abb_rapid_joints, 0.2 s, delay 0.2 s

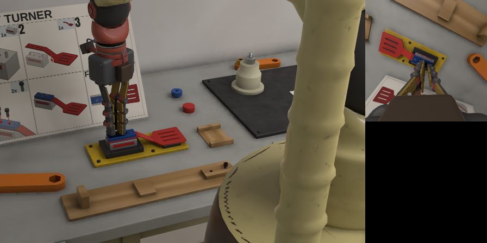R joints 11 44 31 71 0 35 163, 674 -128 890, -1 0 -100, -9 100 0, 8. Torso joints 376. Camera -262 595 1594, 61 -61 -51, -70 -72 3
MoveAbsJ [11.3,44.0,30.7,70.6,-0.1,34.9,163.4], vmax, fine, tool0;
g_MoveTo 7.8;
Set_torso [376.4];

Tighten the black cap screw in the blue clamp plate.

MoveAbsJ [11.4,44.0,30.6,70.6,-0.1,35.0,164.4], vmax, fine, tool0;
g_MoveTo 22.8;
